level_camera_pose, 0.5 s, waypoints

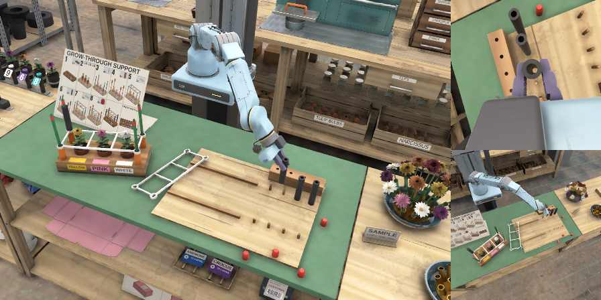R 260 910 1076, 63 68 -37, -51 0 -86, 21. Base. Camera 1064, 3 63 78, 100 -5 0
R565728519563568463449500414021 B500500500

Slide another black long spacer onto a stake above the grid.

R530697517547568444423500436000
